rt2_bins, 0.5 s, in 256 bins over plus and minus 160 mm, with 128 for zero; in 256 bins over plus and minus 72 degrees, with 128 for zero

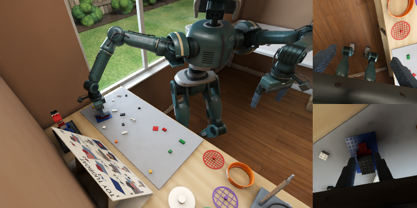R 42 -692 49, 0 1 -100, -98 -21 0, 37. L 475 21 310, 0 0 -100, 0 -100 0, 110. Base. Camera 851 -540 797, -71 18 -68, 28 96 -4

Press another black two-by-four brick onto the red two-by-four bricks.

0 128 128 128 128 128 128 219 128 128 128 128 128 128 0 128 128 128
